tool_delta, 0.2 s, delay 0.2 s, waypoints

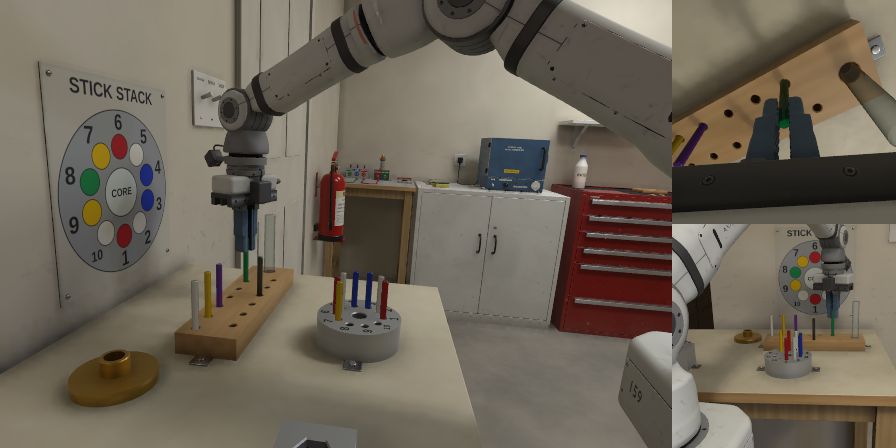R -149 184 694, 0 100 0, 53 0 85, 8. Camera 283, 1 20 98, 100 -5 0

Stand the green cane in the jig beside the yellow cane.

R498500456500500500492
